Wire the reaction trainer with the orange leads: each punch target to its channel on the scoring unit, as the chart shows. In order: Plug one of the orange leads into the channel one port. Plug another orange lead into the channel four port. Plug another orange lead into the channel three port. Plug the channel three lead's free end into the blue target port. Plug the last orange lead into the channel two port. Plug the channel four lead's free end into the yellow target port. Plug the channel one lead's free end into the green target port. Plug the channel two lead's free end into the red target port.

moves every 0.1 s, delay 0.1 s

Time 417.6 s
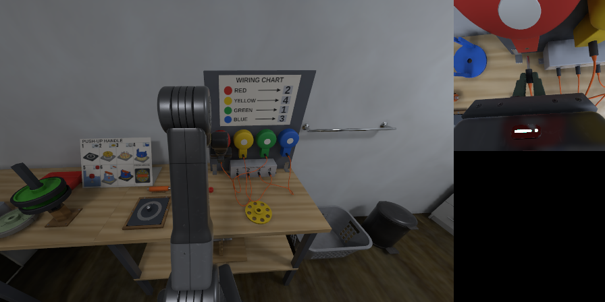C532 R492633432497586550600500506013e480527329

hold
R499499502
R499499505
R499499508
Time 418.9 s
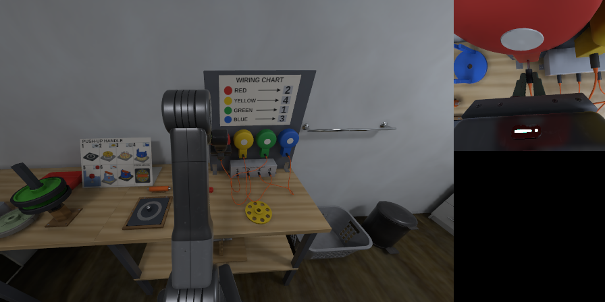C532 R491633438497587550600500506013e480529334

R499499510
R499499514
R499499515
R499499515
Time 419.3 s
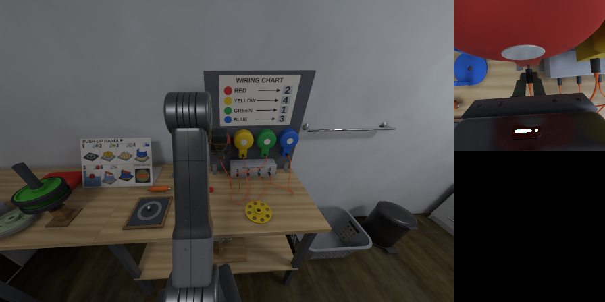C532 R491633442497588548600500506013e480531338

R499499515
hold
hold
R500498502
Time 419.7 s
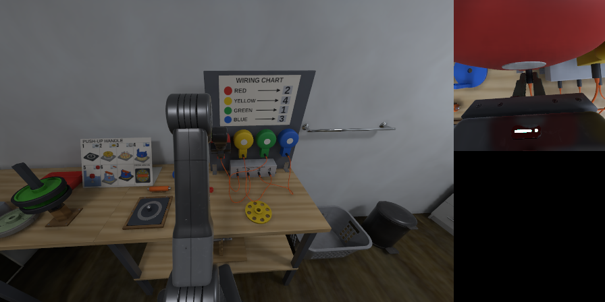C532 R491633444497588548600500506013e479532339

R500498497
R500498496
hold
hold
